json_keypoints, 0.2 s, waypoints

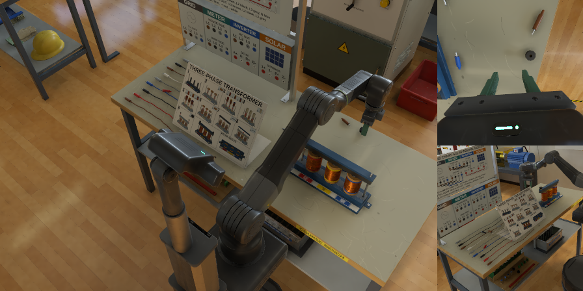R 780 -78 102, 0 0 -100, 99 16 0, 52. Base. Camera -449 -440 1437, 45 45 -77, 66 -75 -5
{"arm": {"points": [780.0, -77.5, 222.5, 744.7, -83.4, 102.4, 815.4, -71.7, 102.5]}, "base": [0.0, 0.0, 0.000]}

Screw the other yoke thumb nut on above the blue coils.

{"arm": {"points": [806.0, -63.6, 212.2, 771.9, -75.0, 92.2, 839.9, -52.3, 92.2]}, "base": [-0.1, 0.2, 0.000]}
